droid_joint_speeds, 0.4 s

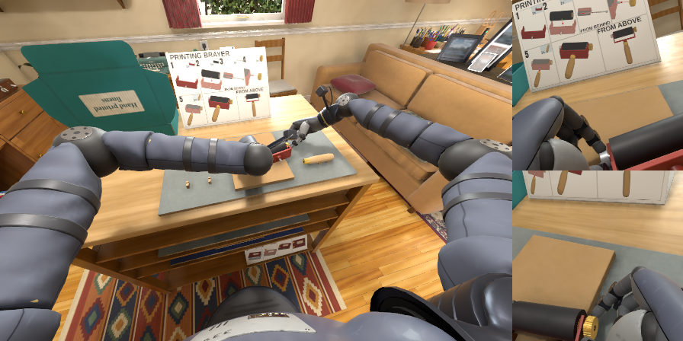R joints 81 50 -86 72 125 -60 16, 592 -203 52, -42 64 -65, 91 28 -31, 13, tips 15 28 124, 15 67 125, 7 45 63, -10 43 56, -22 42 51. L joints 90 9 -100 104 33 -90 128, 546 -75 55, 35 -26 -90, -89 -38 -24, 2, tips 16 -35 124, 16 -58 124, 7 -45 63, -11 -43 56, -22 -42 51. Torso joints 612. Head -8 49. Camera 115 -12 463, 66 -9 -75, -14 -99 0

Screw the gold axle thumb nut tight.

[-0.73, 0.37, 0.59, 0.53, 0.42, 0.93, -1.20, 0.87, -0.001, 0.006, 0.000, 0.000, -0.008, 0.000, 0.000, -0.003, 0.028, 0.001, -0.006, 0.025, 0.002, -0.008, 0.020, -0.15, 0.17, 0.62, -0.85, 1.69, 0.42, -0.94, 1.00, 0.000, 0.000, 0.000, 0.000, 0.000, 0.000, 0.000, 0.000, 0.000, 0.000, 0.000, 0.000, 0.000, 0.000, 0.000, 0.001, 0.00, 0.00]
